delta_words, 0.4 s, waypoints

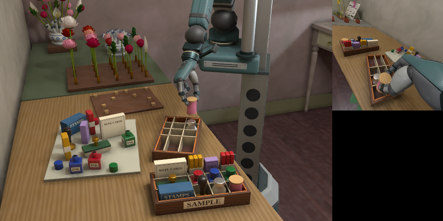R 74 515 1140, 26 91 -31, -78 1 -63, 16, tips 15 25 124, 15 68 125, 6 45 63. Base. Camera 637, -1 44 90, 100 2 0

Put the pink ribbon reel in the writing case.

R right 2 down 15 away 1 tipaway 0 close 15t501510498i501490498m500500500 B500500500
